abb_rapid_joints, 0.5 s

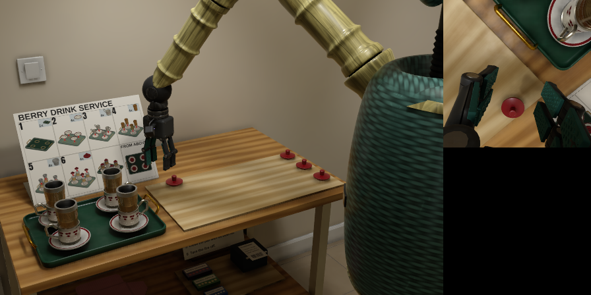R joints 137 16 -6 101 -12 -34 -75, 743 -404 137, 1 0 -100, 94 -35 1, 61. Torso joints 634. Base. Camera 269 997 809, 18 -90 -39, -98 -19 0
MoveAbsJ [136.8,15.9,-6.3,100.6,-12.4,-34.3,-74.8], vmax, fine, tool0;
g_MoveTo 60.6;
Set_torso [634.4];
Set_base [0.0,0.0,0.0];

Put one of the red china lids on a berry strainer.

MoveAbsJ [133.2,22.5,-9.5,97.8,-14.8,-32.1,-80.1], vmax, fine, tool0;
Set_base [0.1,0.1,0.0];
